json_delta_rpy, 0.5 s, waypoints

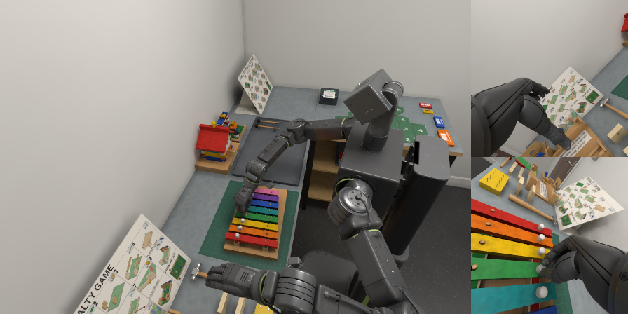R 457 132 877, -1 0 -100, 34 94 0, 3, tips 13 31 104, 20 47 105, 6 48 106, -8 34 56, -18 33 51. L 281 552 1179, 35 0 -94, -94 0 -35, 81, tips 13 10 103, 18 -89 104, 3 -90 105, -11 -90 102, -24 -88 86. Base. Camera 94 803 1845, 38 -65 -66, -89 -45 -7

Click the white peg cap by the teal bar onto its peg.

{"right": {"position": {"x": 4.6, "y": -36.4, "z": 6.3}, "rotation": {"roll": 0.0, "pitch": 0.1, "yaw": 0.0}, "thumb": {"thumb_x": -0.3, "thumb_y": 0.0, "thumb_z": 0.7}, "index": {"index_x": -0.5, "index_y": 0.5, "index_z": 0.0}, "middle": {"middle_x": -0.6, "middle_y": -0.2, "middle_z": 0.2}, "ring": {"ring_x": 0.0, "ring_y": 0.0, "ring_z": 0.3}, "little": {"little_x": 0.4, "little_y": 0.0, "little_z": 0.4}}, "left": {"position": {"x": -0.7, "y": -0.3, "z": 0.6}, "rotation": {"roll": 0.1, "pitch": -0.1, "yaw": 0.0}}, "base": {"forward": 0.0, "left": -0.1, "turn_left": 0.0}}
